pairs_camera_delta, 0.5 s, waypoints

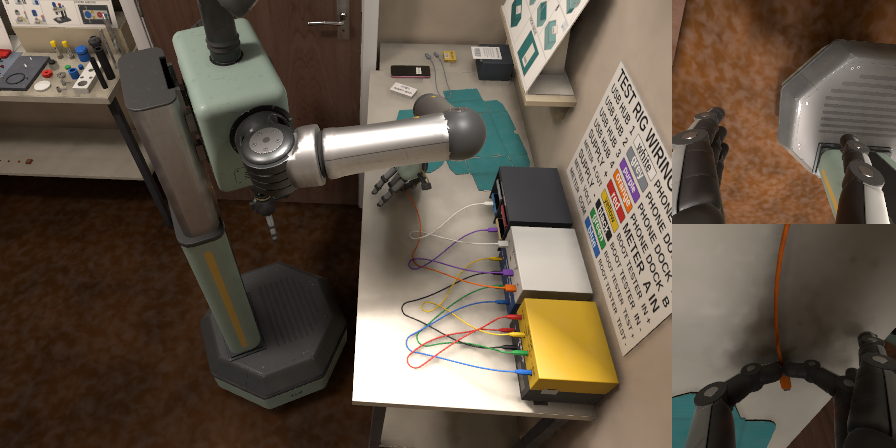R 195 -100 1416, -14 57 81, -90 27 -34, 0, tips 0 -11 128, 23 87 141, 0 6 131, -23 80 144. L -253 -6 1819, 2 62 79, 36 73 -58, 126, tips 0 76 145, 23 -74 147, 0 -74 147, -23 -74 147. Base. Camera 1891, -2 -62 -79

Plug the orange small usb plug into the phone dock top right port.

R: position x=+44 y=-13 z=-27 rotation rx=-0.4 ry=+16.7 rz=+20.2 thumb thumb_x=+0 thumb_y=+2 thumb_z=+0 index index_x=+0 index_y=+0 index_z=+0 middle middle_x=+0 middle_y=-5 middle_z=-3 ring ring_x=+0 ring_y=+5 ring_z=-2 | L: position x=+0 y=+0 z=-1 rotation rx=-0.1 ry=+0.0 rz=+0.0 | base forward=+0 left=+0 turn_left=+0.0
